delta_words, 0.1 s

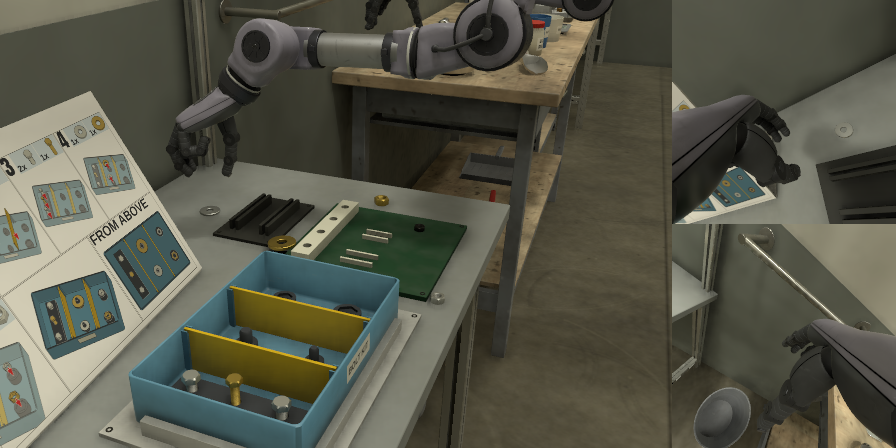R 131 271 1565, 0 100 0, -92 0 39, 96, tips 15 -12 123, 26 105 124, 5 106 125, -16 106 122, -40 102 103. L -202 397 1026, -1 100 -1, 99 1 -13, 44, tips 15 -18 125, 23 -77 125, 5 -77 126, -11 -40 66, -27 -38 60. Base. Camera 513, 0 44 90, 100 0 0

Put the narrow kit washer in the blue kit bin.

R right 0 tipaway 0 L left 14 down 12 away 63 cw 9 open 1t500500500i500500500m500500500r500500500l500500500 B500500500
